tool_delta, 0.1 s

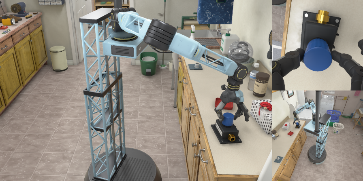R 486 848 1272, 0 100 1, 98 0 19, 53, tips 0 -39 175, 30 94 176, 0 38 178, -30 94 176. Base. Camera 962, -1 47 88, 100 2 0

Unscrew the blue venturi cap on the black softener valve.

R501500502500500521503t500498500i500501500m500502500r500501500 B500500500
